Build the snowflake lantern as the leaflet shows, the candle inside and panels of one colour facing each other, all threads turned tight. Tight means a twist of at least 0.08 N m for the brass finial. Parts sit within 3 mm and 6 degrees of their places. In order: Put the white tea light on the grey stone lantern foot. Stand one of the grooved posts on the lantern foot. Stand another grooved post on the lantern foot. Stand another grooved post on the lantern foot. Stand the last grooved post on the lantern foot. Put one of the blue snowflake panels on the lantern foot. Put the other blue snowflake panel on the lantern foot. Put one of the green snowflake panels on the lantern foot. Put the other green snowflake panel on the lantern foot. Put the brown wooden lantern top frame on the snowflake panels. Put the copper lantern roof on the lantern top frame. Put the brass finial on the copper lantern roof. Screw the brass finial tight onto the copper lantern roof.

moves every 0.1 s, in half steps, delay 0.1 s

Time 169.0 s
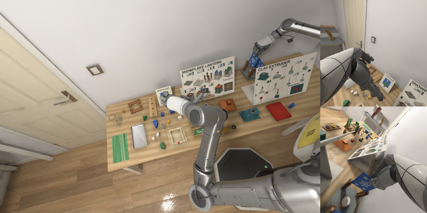C559 R650713470491599507402493481000t517544634i518557635m507549568r488546560e724650401 L496649348507572569597511478104t509510633i525388635m506387635r489387631e518679245

Rt502529486
Rt502529486
Rt502529486
Rt502529486
R499496497t502529486
Rt502529486
Rt502529486
Rt502529486
Rt502529486
R499498497t502529486
R499508497t502529486
R500520496t502529486
R500528496t502529486
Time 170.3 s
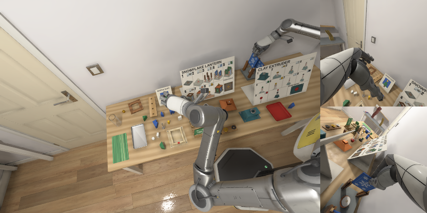C559 R650715470491599507402493482000t517544634i518557635m507549568r488546560e723651401 L496649348507572569597511478104t509510633i525388635m506387635r489387631e518679245

R501530498t502529486
R501532498t502529486
R500534496t502529486
R500534496t502529486
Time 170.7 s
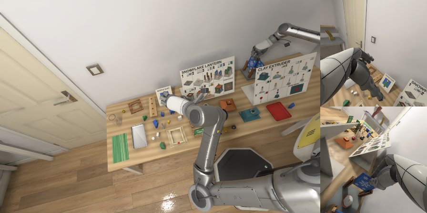C559 R650722470491599506402493481000t517544634i518557635m507549568r488546560e721654401 L496649348507572569597511478104t509510633i525388635m507387635r489387631e518679245

R499534497t502529486
R499534497t502529486
R499534497t502529486
R499534497t502529486
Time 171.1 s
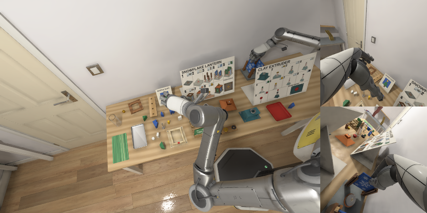C559 R650731470491599506402493481000t517544634i518557635m507549568r488546560e717659400 L496649348507572569597511478104t509510633i525388635m506387635r489387631e518679245

R501534498t502529486
R502528496t502529486
R500520496t502529486
R499510497t502529486
